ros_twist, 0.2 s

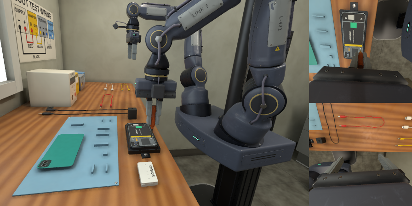R 362 -361 1069, 0 0 -100, 0 -100 0, 110. L 390 129 900, 0 0 -100, -99 14 0, 14. Camera 550 571 1085, -33 -90 -27, -94 32 7

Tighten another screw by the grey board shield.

right_twist: {linear: {x: 0.000, y: 0.000, z: 0.000}, angular: {x: 0.00, y: 0.00, z: 0.00}}
right_gripper: {position: 0.110}
left_twist: {linear: {x: -0.001, y: 0.000, z: 0.002}, angular: {x: 0.00, y: 0.00, z: -1.61}}
left_gripper: {position: 0.000}
